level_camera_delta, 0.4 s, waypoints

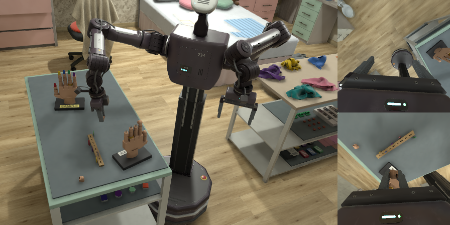R -224 909 1167, 14 99 -1, 4 0 100, 23. L 332 712 978, 0 100 0, -97 0 26, 110. Base. Camera 1978, 6 59 81, 99 -10 0

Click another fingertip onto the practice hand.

R616470485502441491477 L501500500 B500500500
